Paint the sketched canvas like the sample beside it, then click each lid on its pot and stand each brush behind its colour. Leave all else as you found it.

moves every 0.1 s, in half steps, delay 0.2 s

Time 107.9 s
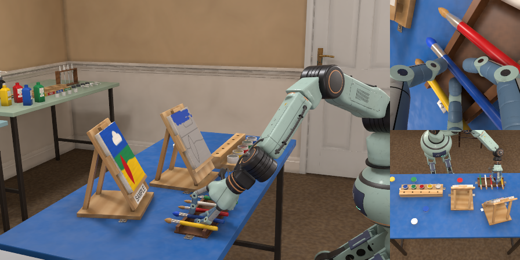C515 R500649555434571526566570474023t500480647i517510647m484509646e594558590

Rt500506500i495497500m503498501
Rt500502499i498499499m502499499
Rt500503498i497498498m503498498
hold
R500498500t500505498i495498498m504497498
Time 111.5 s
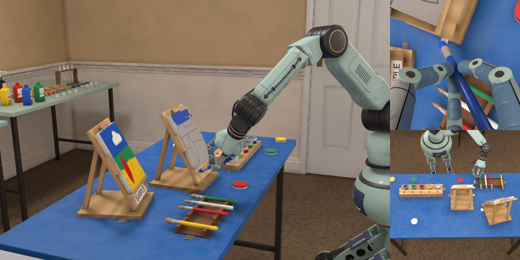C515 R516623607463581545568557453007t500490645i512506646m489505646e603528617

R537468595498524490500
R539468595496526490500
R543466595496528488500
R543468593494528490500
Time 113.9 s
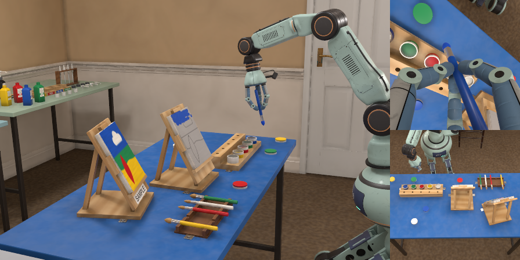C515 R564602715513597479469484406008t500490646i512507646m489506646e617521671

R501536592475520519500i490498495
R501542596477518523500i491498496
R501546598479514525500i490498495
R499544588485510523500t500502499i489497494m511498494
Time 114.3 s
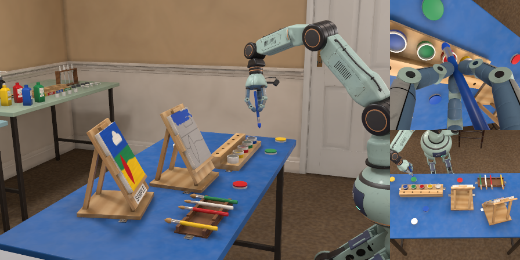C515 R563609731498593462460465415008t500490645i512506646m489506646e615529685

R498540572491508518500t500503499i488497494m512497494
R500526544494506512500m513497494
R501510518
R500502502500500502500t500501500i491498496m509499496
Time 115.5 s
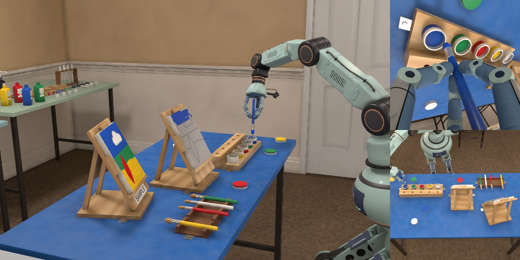C515 R562620751483590460460457419009t500489646i512507646m489506646e616546703

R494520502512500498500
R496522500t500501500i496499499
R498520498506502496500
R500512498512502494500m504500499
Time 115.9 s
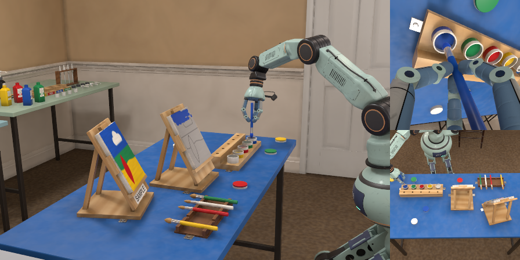C515 R560626751485594469459466415009t500488645i512506646m489505646e614544700

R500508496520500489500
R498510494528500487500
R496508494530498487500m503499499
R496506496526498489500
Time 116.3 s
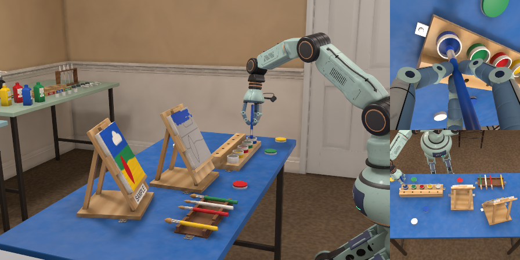C515 R560628751490597480457477413009t500489646i512507646m489506646e613541697

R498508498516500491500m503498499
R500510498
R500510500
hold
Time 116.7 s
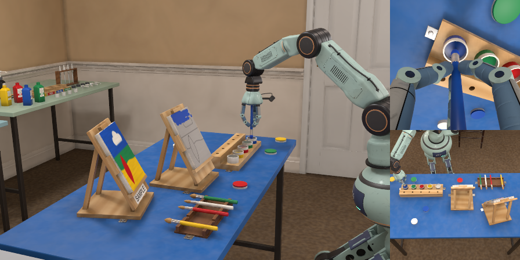C515 R560630751498600495456494410009t500488646i512507646m489506646e611537690

R500504500500500500500
Rm503498498
hold
R500504500500500500500t500507497i491494495m510494494
Rt500514492i482489488m519489487
Rt500520488i474485480m526485480
Rt500519488m526485480
R500490500
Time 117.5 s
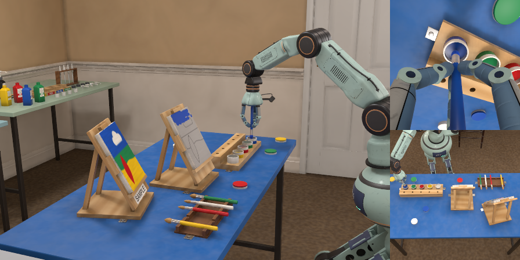C515 R560630751498600496456495410006t500490645i511506645m490505645e611536690

R500464500
R494444486504494498500t500516490i477488484m523488483
R485440461512486496500t500512493i482490488m518491488
R478442441518480493500
R474444431522476493500
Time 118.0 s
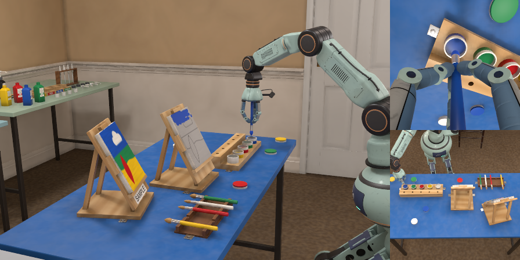C515 R560623750498600497457496410006t500490645i511505645m490505645e612534688

R472450429522474493500
R470454429522472495500
R470456433522472497500
R470456435522470497500
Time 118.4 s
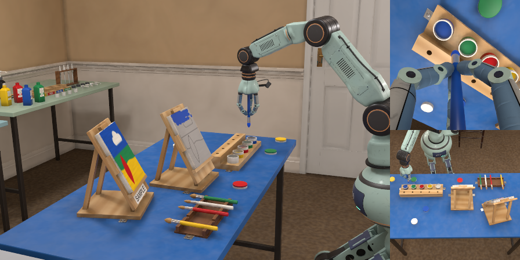C515 R555612736502599512474512404006t500490645i511505645m490505645e614524673

R470460435520470499500
R470462437520472501500
R470464437520472501500
R468466435518470503500
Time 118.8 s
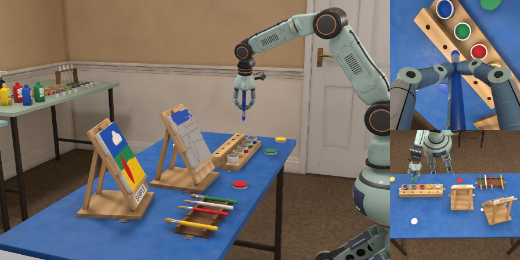C515 R548602722499596528495528404006t500490645i511505645m490505645e618517660

R466468433518468505500
R466470433518468505500
R466470431516470505500
R466472431516470505500
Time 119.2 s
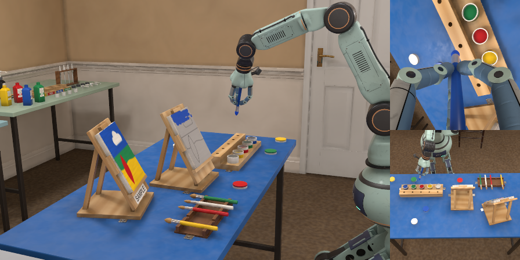C515 R540594707487590543518544412006t500490645i511505645m490505645e625511650

R465474427514468508500t500514492i480490487m519490487
R465476425514468508500t500513492i482491488m518490488
R465476425514468508500t500515491i479490486m521489486
R463478423512466508500t500514492i481490487m519490487
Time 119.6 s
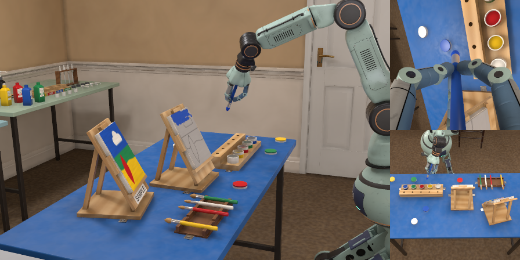C515 R533588694475584548533554423006t500490645i511505645m490505645e629509646

R465480421512466510500t500515491i479489486m521489485
R465480417512466510500t500517489i477488483m524488482
R467480417510468510500t500519488i474486481m526486480
R467480417510468510500t500517490i477488484m523488483
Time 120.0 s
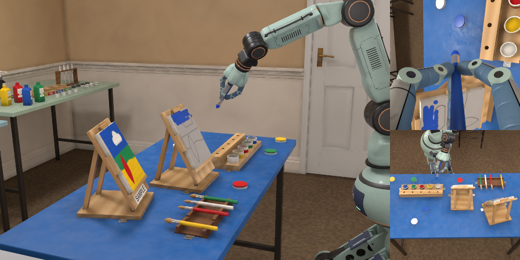C515 R525583677458577549546564439006t500490645i511506645m490505645e633508643

R469482415510466510500t500515491i478489485m522488484
R469482411510466510500t500513492i481490487m520490486
R467484415508468510500t500515491i479489486m521489485
R465488419508468512500t500517490i477488484m524488483
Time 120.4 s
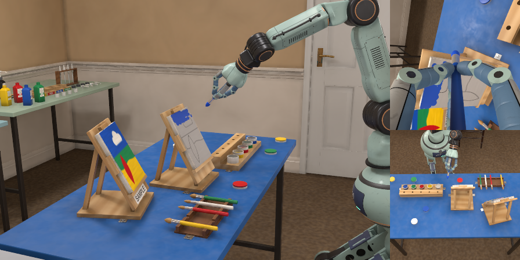C515 R516578656440568541555573460006t500490645i511506645m490505645e635507640

R460496441506474510500t500519488i474486481m526486480
R457510473504486506500
R454520498502494502500t500516490i477488484m523488483
R454522512t500512493i482491488m519491488
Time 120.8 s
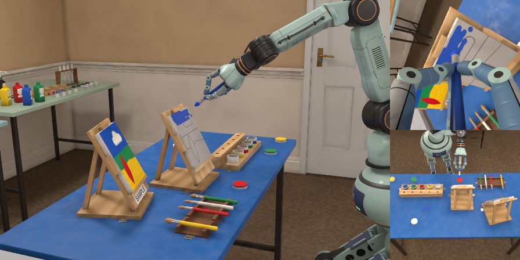C515 R509576642429562533556579475006t500491645i511506645m490505645e633508639

R468516513
R486508506
R498502502
hold
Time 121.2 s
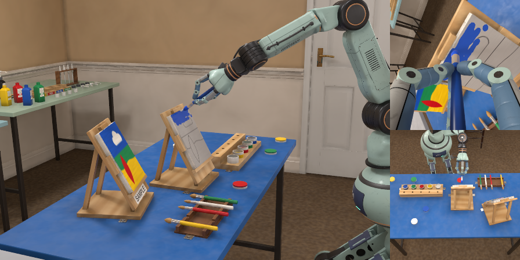C515 R500580642427561531557579477006t500490645i511506645m490505645e625511638

hold
R494504502
R488508504
R490506504
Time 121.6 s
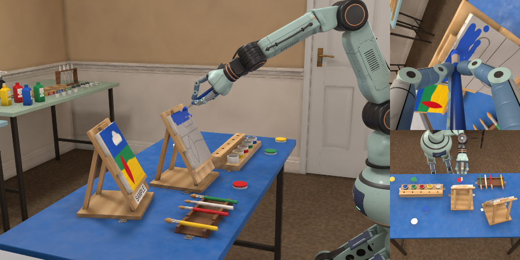C515 R499580643427561531556579477006t500490645i511506645m490505645e625511638

hold
Rt500513492i480490487m520490486
Rt500512493i481491488m519490487
R500500504t500515491i478488485m523488484
R507502522t500517489i475487482m525487481
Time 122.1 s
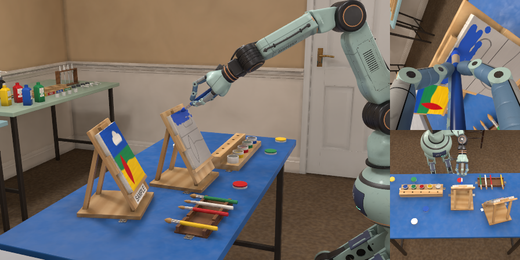C515 R498581643427561531556579477006t500490645i511506645m490505645e623512638

R513502542t500516490i477488483m524488482
R518500555t500513492i481490487m520490486
R520502555500500500500t500515491i478489484m523488483
R518502549t500517490i476487482m525487481
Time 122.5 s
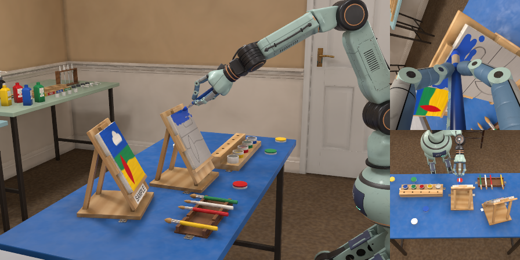C515 R500581649427561531556579477006t500491645i510506645m490505645e625511639

R515504539t500516490i477488483m524488482
R511510520t499517490i476487482m525487481
R506518498t499516490i477488483m524488482
R499524472t499513493i480490487m520490486
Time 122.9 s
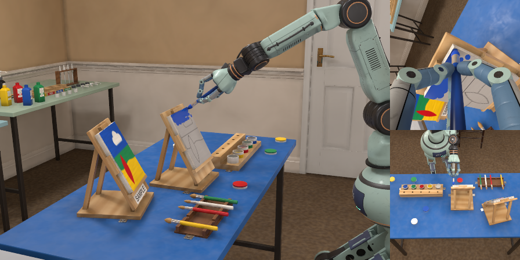C515 R504582658427561531556579477006t500491645i510506645m490505645e630509642

R492524454t499515491i478489485m523489484
R486518444t499517489i475487482m525487481
R482514443t499519489i474487481m526487480
R482512441
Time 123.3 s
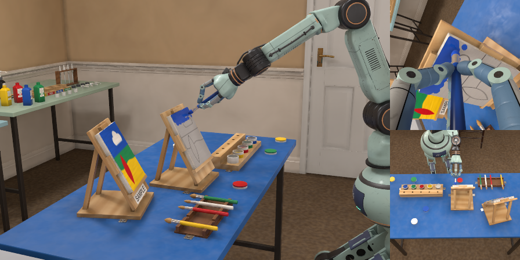C515 R504586652427561531556579477006t500490645i511506645m490505645e628510641

R482512443
R480510443t499516490i477488483m524488482
R480508445t499517489i475487482m525487481
R478506445t499518488i474486480m526486479
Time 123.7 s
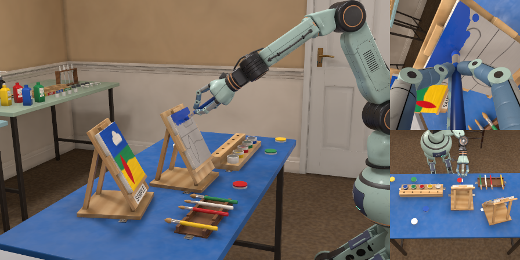C515 R501588639427561532556579477005t500491645i511506645m490505645e623512637

R476500447
R472488453t499515490i476488483m524487482
R473480467t499514492i478489485m523488484
R481484483t499515490i476488483m524487482
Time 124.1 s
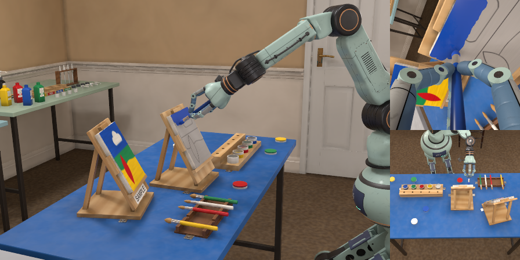C515 R496588628427561532557579477005t500491645i511506645m490505645e618515633

R494496496t499514492i479489486m522489485
R506516498t499516490i476488483m524488482
R514530498t499518488i474487480m526486479
R516528509
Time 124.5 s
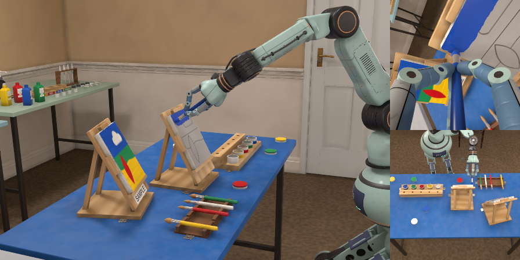C515 R493586624427561531556579477006t500491645i511506645m490505645e615516631

R519518527t499518489
R520508545t499516490i477488483m524488482
R518500555500500500500t499518489i474487481m527487480
R516496557t499515491i477488483m525488482
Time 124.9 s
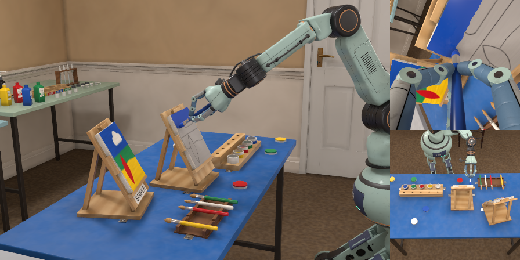C515 R498591629427561531556579477005t500491645i510506645m490505645e618515633

R516494557t499517489i474487480m527487479
R516496557t499517489
R516496557t499518489
R516494557t499517489
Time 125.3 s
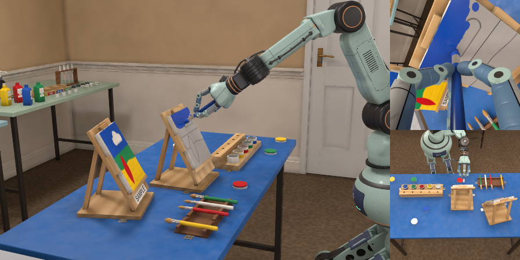C515 R501590639427561531556579477005t500491645i510506645m490505645e622512637

R514494556
R510490550
R506486544
R503488534
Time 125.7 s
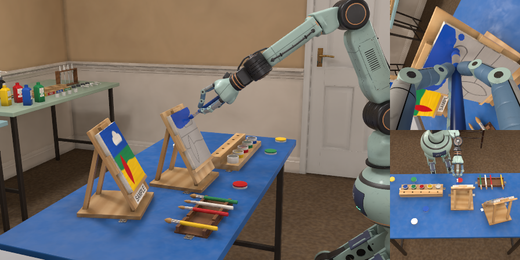C515 R505588651427561531556579477005t500491645i510506645m490505645e627510640

R501490524
R498494514
hold
hold
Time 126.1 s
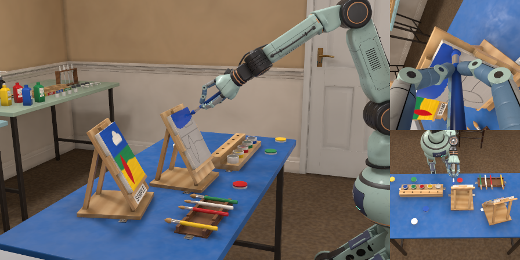C515 R506586657427561531556579477005t500491645i510506645m490505645e629509641

hold
R504514496
R508528490
R501528474
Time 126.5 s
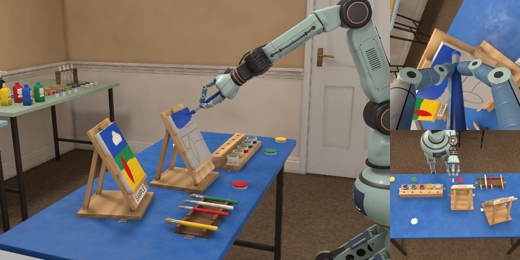C515 R506586657427561531556579477005t500491645i510506645m490505645e630509641

R490520456
R482514447
R480510443
R478508443
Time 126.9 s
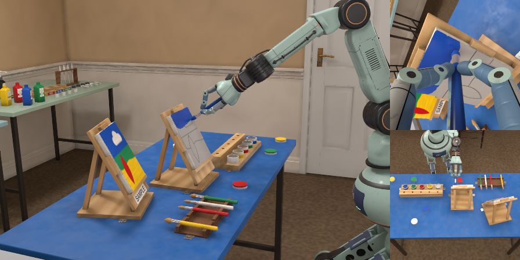C515 R506591649427561532556580477005t500491645i511506645m491505645e626510640

R476506441
R476504443
R476502443
R476502445
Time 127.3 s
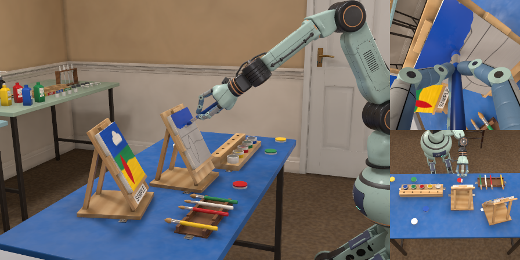C515 R503592639427561532556579477005t500491645i511506645m491505645e623512637

R476502445
R478500451t499515491i476488483m524488482
R483496459t499517489i474487480m527487479
R505488468t499517489
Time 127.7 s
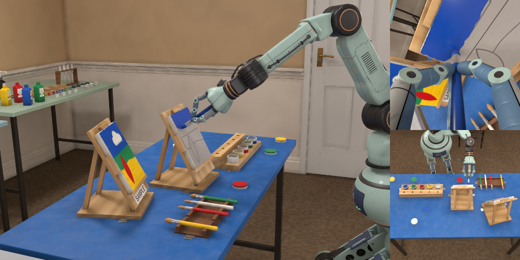C515 R498592627427561532556579477005t500491645i511506645m491505645e618515633

R531482479t499515491i476488483m525488482
R546478500500502498500t499511494i481491488m520491487
R547484522500504494500t499511494
R544500555498510490500t499511494
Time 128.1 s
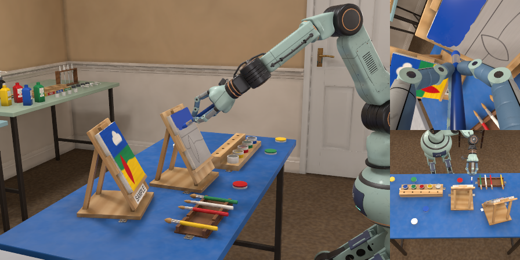C515 R501589621427561531556579477006t500491645i511506645m490505645e618515631

R543510583498514488500t499511494
R541514595498516486500t499512493i479490486m521490485
R543516597498516486500t499515491i477489484m524489483
R543516595498518486500t499517489i475488481m526488480
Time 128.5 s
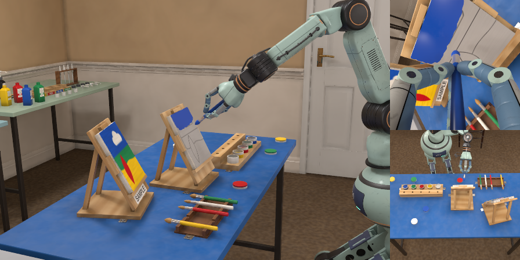C515 R511590635434566536560575472006t500490645i511506645m490505645e626511635

R543518593498520486500t499518489i473487480m527487479
R543518593498520486500t499517489
R545520592496520486500t499517489
R545520592494520488500
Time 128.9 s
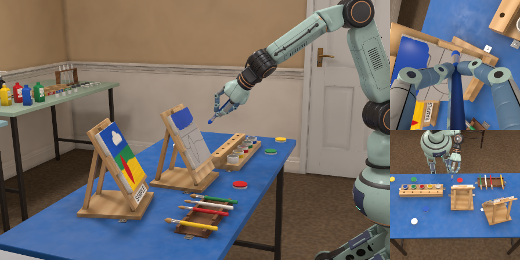C515 R521594655446573542563568462005t500491645i510506645m490505645e630509640

R547522590494520488500
R547522588494520488500t499515491i476488483m525488482
R547524590494522488500t499517490i474487480m527487479
R547526590492524490500t499517490
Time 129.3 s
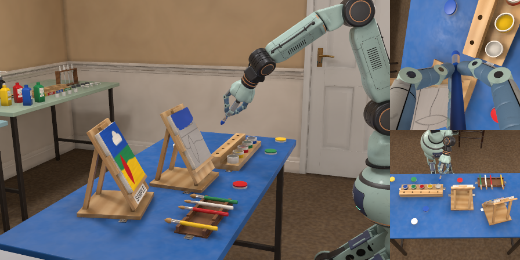C515 R531599675459580545562560449005t500491645i510506645m490505645e633508643

R547528590490522490500t499517490
R547528590490522490500t499517489
R547530590490524492500
R545532590490524494500t499515491i476489483m525488482
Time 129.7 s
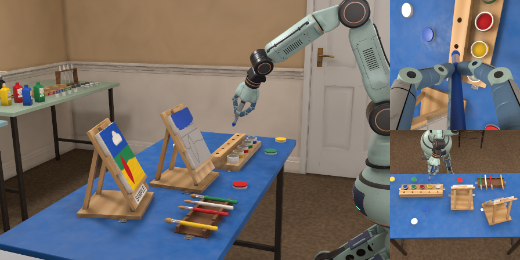C515 R542605695473585544557551436005t500491645i511506645m490505645e632508646

R543532591488522496500t499512493i479491486m521491485
R543532593488522498500t499514492i477489484m524489483
R541532593488522500500t499511494i481491487m520491486
R539534593488522502500t499511494i481491488
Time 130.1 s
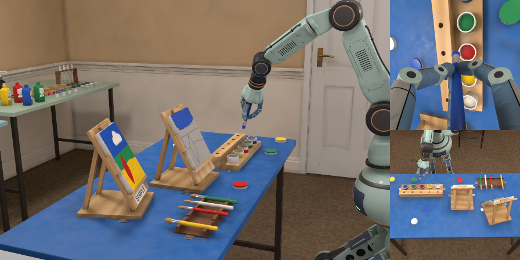C515 R552612714483590540546543422006t500491645i511506645m490505645e628510652

R535534593488520502500t499511494
R531534591490518504500t499511494
R527536579492516506500
R516542551496510504500
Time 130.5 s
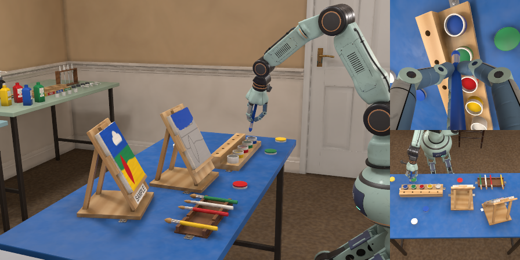C515 R560619734487593533533536412006t500490645i511506645m490505645e623515662

R505548526t499511494
R498540510t499511494
R496526506t499511494
R498512502500500502500t499511494
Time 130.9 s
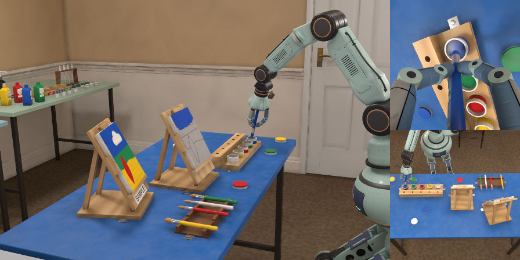C515 R563629744487594531527534410006t500490645i511506645m490505645e618521672

Rt499511494
R500502500t499512493i479491487m521491486
Rt499511494i480492488m520491487
R500496500t499512493i479491487m521491486
